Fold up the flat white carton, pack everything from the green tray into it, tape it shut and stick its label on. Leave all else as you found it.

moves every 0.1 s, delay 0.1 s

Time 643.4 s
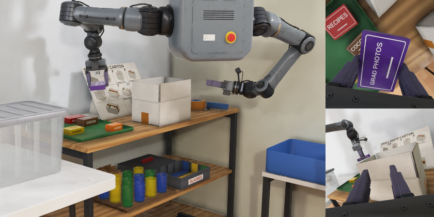C511 R555594875403486521519516597040e665541849 L427596860512599507599488505074e403509788

L560480517500479496500e512485525
L561486516500479496500e513492527
L563491517501479495500e515497529
L563495517501478495500
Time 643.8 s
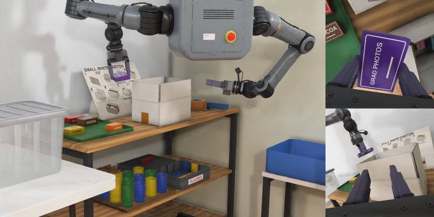C511 R555594875403486521519516597040e665541849 L454588868515598511592482536074e408504800

L563497516500478495500
L563497516500478496500
L563496517501478496500
L559496515501480496500e531501535
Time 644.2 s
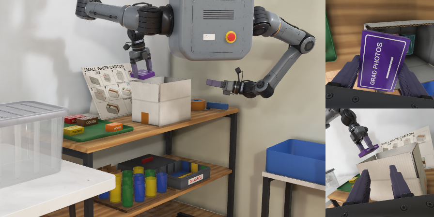C511 R555594876403486521519516597040e665541849 L482586875516597517573477564074e420506817

L536498509500487497500e522498522
L511499503
hold
hold
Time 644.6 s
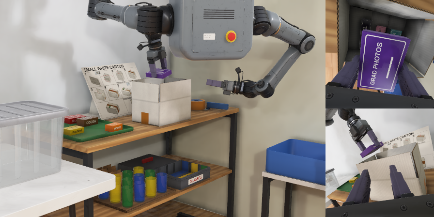C511 R555594875403486521519516597040e665541849 L495586879517597520562474574074e425506822

hold
hold
L499500501
hold
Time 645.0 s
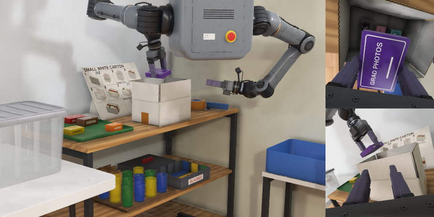C511 R555594875403486521519516597040e665541849 L495586879517597520562474574074e425506822

L499500500
hold
hold
hold
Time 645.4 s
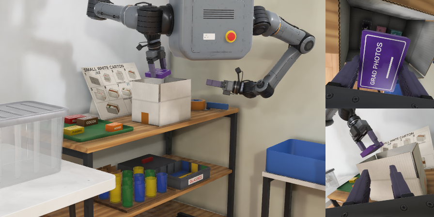C511 R555594875403486521519516597040e665541849 L494586879517597520562474574074e425506822

L499528498493500506500
L498557497487500511500e535513530
L499568497487500511500e541515531
L497566498490500509500e534524524
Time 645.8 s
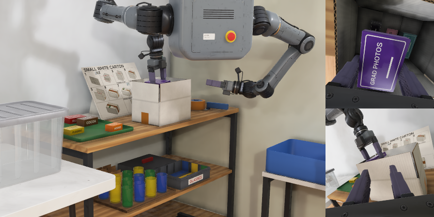C511 R555594876403486521519516597040e665541849 L494606878505600505564493577074e437510832

L497565498495500505500e523537515
L500562499e513542506
L500552500e509534502
L500538500500500500510
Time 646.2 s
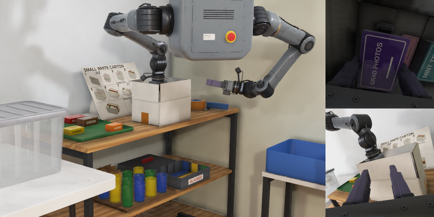C511 R555594875403486521519516597040e665541849 L493633877500600500564500577074e445527836

L500519501500500500509
L500506500501500500500
hold
hold
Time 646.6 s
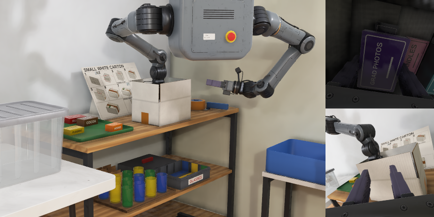C511 R555594875403486521519516597040e665541849 L493638877500600500564500577084e446530836

L500499500
L500496500
L500480500
L500461500
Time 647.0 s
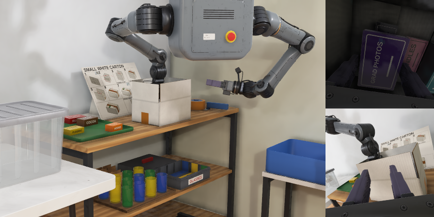C511 R555594875403486521519516597040e665541849 L494634877500600500564500577083e445528836

L499447501
L500440501
L501438501504500496500
L501438502508500492489e471467480
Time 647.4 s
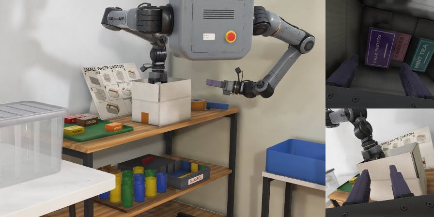C511 R555594876403486521519516597040e665541849 L494609878503600504564495577083e438514833

L497439501511502491500e464470472
L491444499512506490500e461477465
L471466491507514494500e461485461
L451488483502521500500
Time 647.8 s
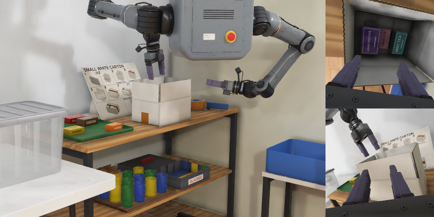C511 R555594876403486521519516597040e665541849 L488586876516597517570477567072e422503818

L442499479500525504500
L441503479500526505500
L441505479499527505500
L441507480499527505500
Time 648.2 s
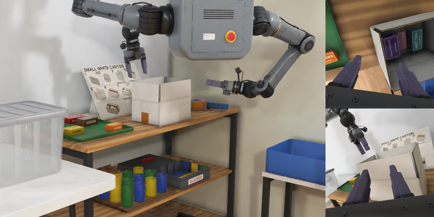C511 R555594875403486521519516597040e665541849 L462587867515598511592482535072e409503801

L442514484499528506500e487500475
L443523488499529506500e492503484
L448532495500529506500e497507495
L453541499500529506500e500510503
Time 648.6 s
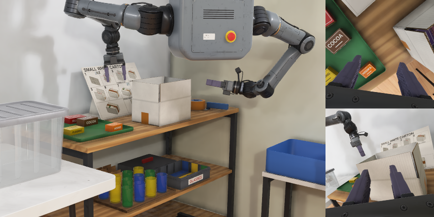C511 R555594876403486521519516597040e665541849 L437597862511599504599490492072e405504793

L456544502500529506500
L456545503500529506500
L456545504500529506500
L460542504500527506500e505520513
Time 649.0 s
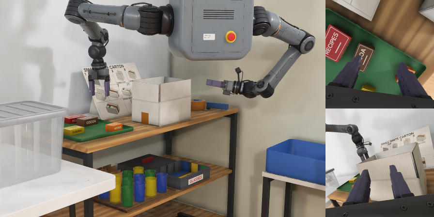C511 R555594876403486521519516597040e665541849 L417616862503600501587497450072e407511798

L476525502500516504500e502516506
L493508501500506501500
hold
L500500501
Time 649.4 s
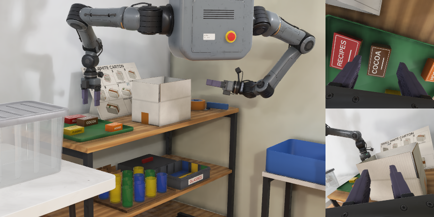C511 R555594876403486521519516597040e665541849 L411623863501600500578500438072e407515800

hold
L499503498
L493516490
L487529482
L488533482
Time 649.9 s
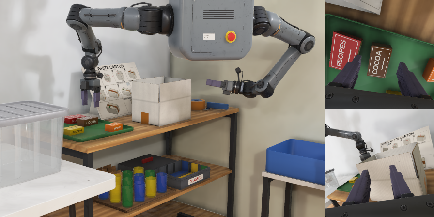C511 R555594876403486521519516597040e665541849 L408628860500600500579500438072e406518798

L492530488
L496527495e501520499
L499524498500500500478
L500514499
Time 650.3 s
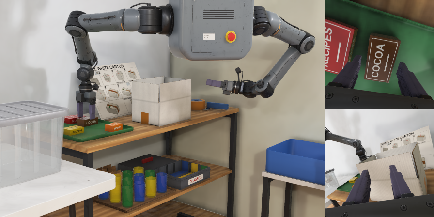C511 R555594876403486521519516597040e665541849 L405641856501600500579499438072e407526798

L500504501
hold
hold
hold
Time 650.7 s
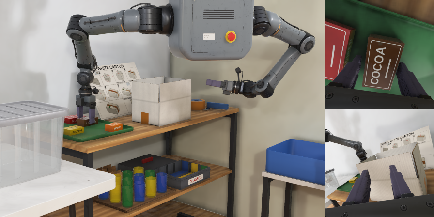C511 R555594876403486521519516597040e665541849 L405643856501600500578500438057e407527798

hold
hold
L501495500
L505473497500499500500
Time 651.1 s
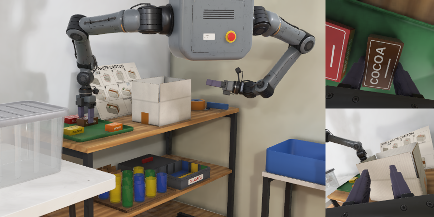C511 R555594875403486521519516597040e665541849 L406643855501600500578499438054e407526798

L510450495500497500500
L519443497500490499500
L531447500500483496500
L540453503500477495500
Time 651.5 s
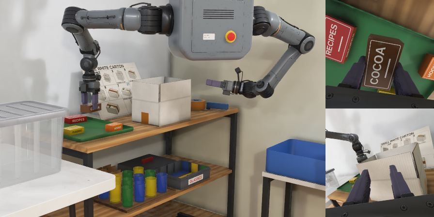C511 R555594875403486521519516597040e665541849 L414620854503600501587498450054e403516789

L545455504500472495500
L547456505500471494500e499486497
L546457505501471494500e502486501
L546457506501471494500e502486502
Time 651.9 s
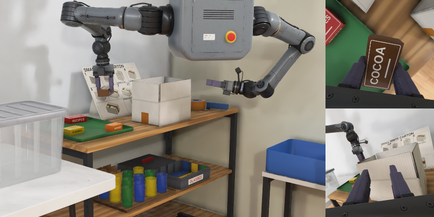C511 R555594875403486521519516597040e665541849 L434601856509599505599491491054e403511788

L548459508500472494500e505481509
L550468515500474494500e510481519
L552478524500478495500
L553489530500482496500
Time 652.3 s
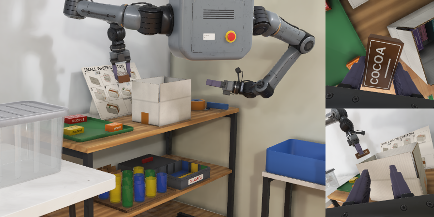C511 R555594875403486521519516597040e665541849 L456587863514598510594483529054e407504796

L553495534501485497500
L552497536501486497500
L551497536500486497500e532500542
L550497535500486497500e536499540
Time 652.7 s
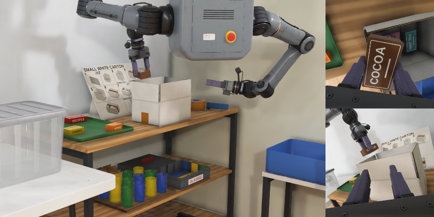C511 R555594875403486521519516597040e665541849 L479585879516598513584479549054e420504816

L551497536501486497500e538501537
L551498535501486497500e542502535
L551497535501486498500
L551497536501487498500
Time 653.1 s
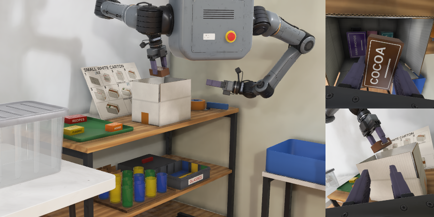C511 R555594875403486521519516597040e665541849 L502584894517597517571476566054e439504832

L547497533501488497500
L529498519501492498500
L509499506
hold
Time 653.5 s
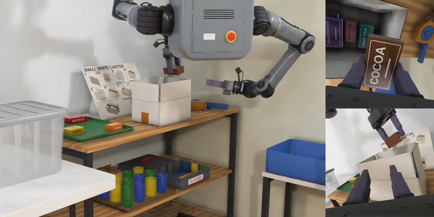C511 R555594876403486521519516597040e665541849 L515584904517597520562474574054e452506839

hold
L498526499494500505500
L497552497488500510500e538516514
L499562496487500511500e549517515
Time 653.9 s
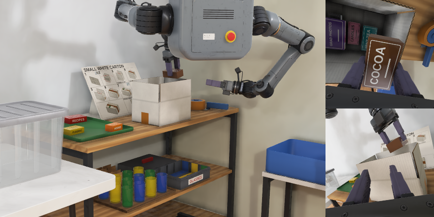C511 R555594876403486521519516597040e665541849 L515595903510599511563485576054e460510842

L497560497489500510500e551523510
L497559499494500506500
L499557500
L499546500500500501500
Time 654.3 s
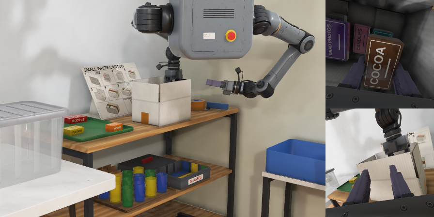C511 R555594875403486521519516597040e664541849 L514622902501600500564500577054e477523845

L499532500500500501510
L500517501501500500508
hold
L499500500500500500500
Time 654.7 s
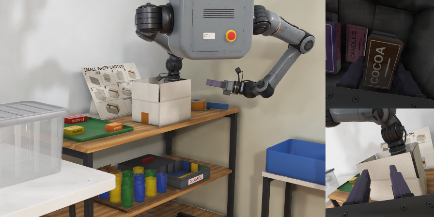C511 R555594875403486521519516597040e664540849 L514631902500600500564500577064e480529844

L500496500
L501480499
L500460500
L499445501502500499500
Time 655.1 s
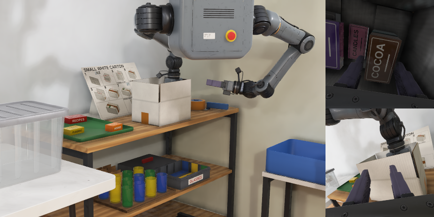C511 R555594875403486521519516597040e664540849 L514622902500600500564500577062e477523845

L500439501504500497500
L501437502508500493500
L500440501511501489513
L486451490510506491500
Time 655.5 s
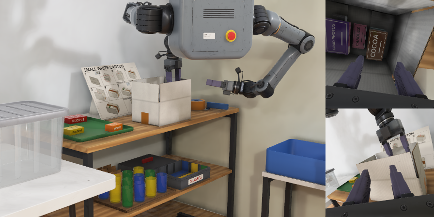C511 R555594876403486521519516597040e664540849 L514594903510599513564484575062e459508842

L471467478507511495500
L460485468504515498500
L453498462501517501500e449492467
L450504460499518503500
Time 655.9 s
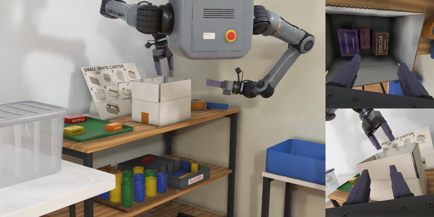C511 R555594876403486521519516597040e665541849 L497585890517597517577476559075e434503828

L450503460498518504500
L450503460499518504500
L449503460499518503500
L449504460499518503500
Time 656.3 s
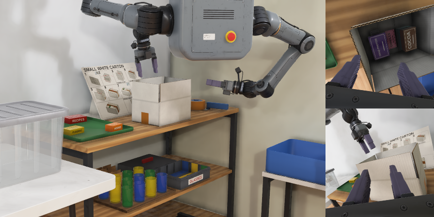C511 R555594876403486521519516597040e665541849 L475587872516598512592481535075e416502811

L450504461499518504500e472497456
L450507461499518504500e477500457
L450512463499519504500e479505457
L451520464499519504500e482509459
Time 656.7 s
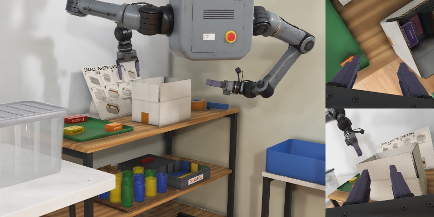C511 R555594876403486521519516597040e665541849 L453590855513599507599487508075e405503791

L453525466499519504500e486513463
L454529467499520504500e488515464
L454532469500520504500e491514466
L454533469500519504500e493512467
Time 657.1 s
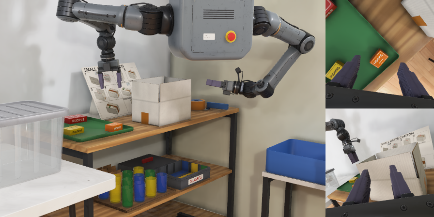C511 R555594875403486521519516597040e665541849 L432602840509600503597492479075e399509774

L454533469500519504500
L455532469499520504500
Re500500501 L455532469499520504500e498517471
L454533469500519504500e500517472
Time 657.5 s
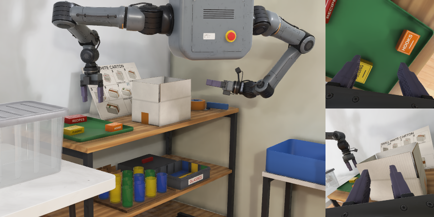C511 R555594876403486521519516597040e665541849 L412617826504600500587497451075e398515761

Re500501500 L458530471500518504500e501514475
L474517482500512503500
hold
L500500501
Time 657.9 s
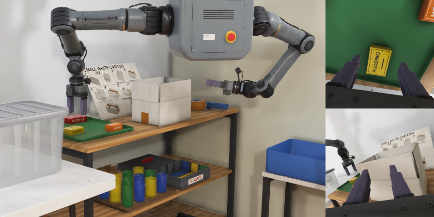C511 R555594875403486521519516597040e665541849 L400625818500600500577500437075e398519754

hold
hold
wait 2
L501500500
hold
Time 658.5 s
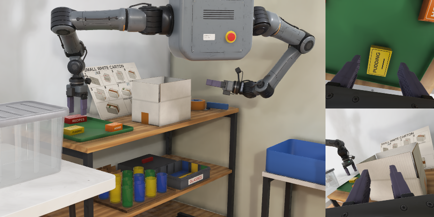C511 R555594875403486521519516597040e665541849 L401625818500600500577500437075e398519754

hold
hold
L490523487
L481545475
L485547479
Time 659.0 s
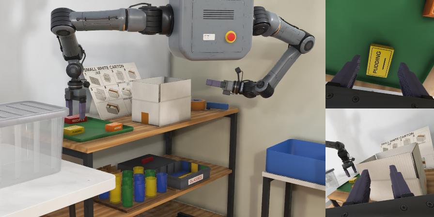C511 R555594876403486521519516597040e665541849 L397635812500600500577500437075e398521754

L494537492501500500477
L499521500
L500507500
hold
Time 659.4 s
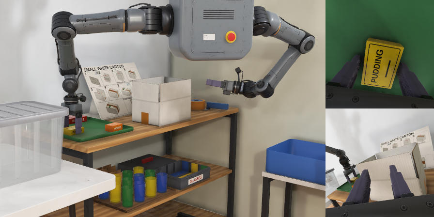C511 R555594876403486521519516597040e665541849 L395645810500600500577500437072e398524757

hold
hold
L501495500
L504472499
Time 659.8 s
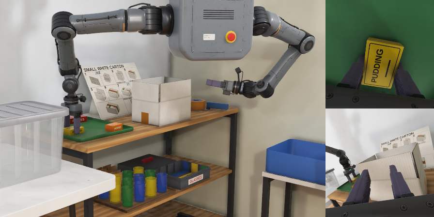C511 R555594876403486521519516597040e665541849 L395645810500600501577500437056e398524756

L509448501500498500500
L522445511500491498500
L535454522499485497500
L544462531499481496500
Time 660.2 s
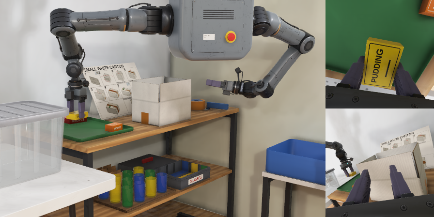C511 R555594875403486521519516597040e665541849 L405623815502600501585499447056e398520750

L548466534500479496500
L548468534500479496500
L548469535500479495500
L548468536501478495500
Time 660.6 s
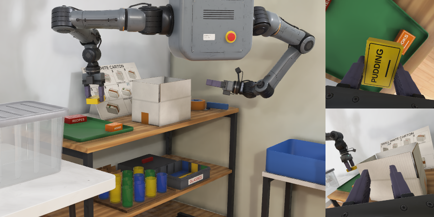C511 R555594875403486521519516597040e665541849 L426609830508600503597493476056e398517763

L548468535501478496500e503487537
L548469534500479496500
L548470535500479495500e509482541
L548473536500479495500e513481543
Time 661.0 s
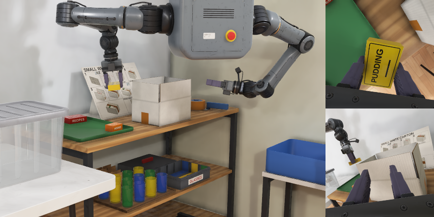C511 R555594876403486521519516597040e664541850 L447595846513599507599487509056e400510781

L548476538501480496500e517483545
L550484541501482497500
L551493542500483497500
L551497543500484496500
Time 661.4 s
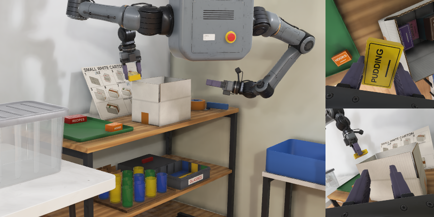C511 R555594876403486521519516597040e665541849 L469588863515598511592482536056e410506803

L550497543501484496500
L549497542501485497500e537500544
L550497543501485497500e541500542
L550497543501485497500e545501539
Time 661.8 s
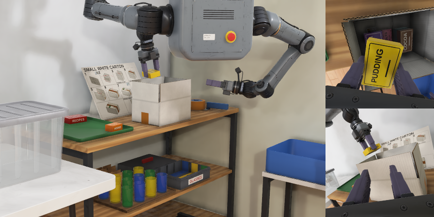C511 R555594876403486521519516597040e664541850 L491587883517597515580478556056e427506823

L550498543501485497500e549502536
L549497543501485497500
L546497540501485498500
L528498524501491499500
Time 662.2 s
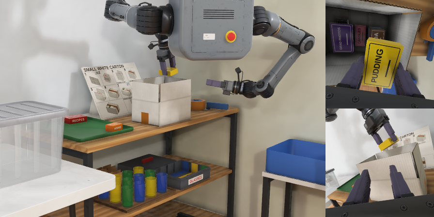C511 R555594876403486521519516597040e664541850 L513586901517597519564475573056e449507838

L508499508
hold
hold
hold
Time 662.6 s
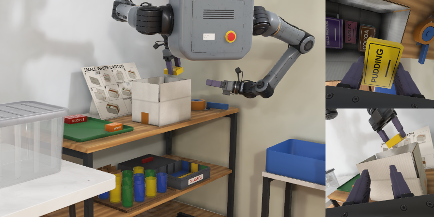C511 R555594875403486521519516597040e664541850 L515586903517597520562474574056e452508839

hold
hold
L498500500
hold
hold
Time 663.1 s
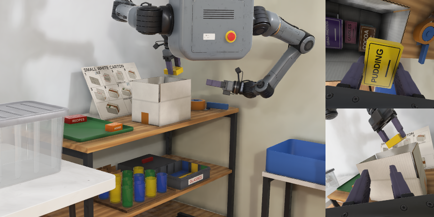C511 R555594876403486521519516597040e665541850 L515586903517597520562474574056e451508839

hold
L499529499493500506500
L498559497486500511500e548513516
L499569496487500511500e554521514
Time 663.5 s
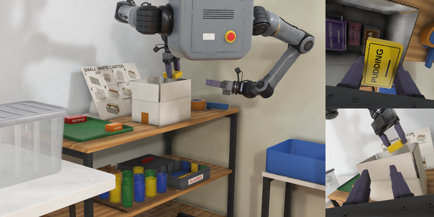C511 R555594876403486521519516597040e665541849 L514599903509599509564487576056e462511843

L497563498491500509500
L498553499495499505500
L500540499499500502510
L500521500500500501509
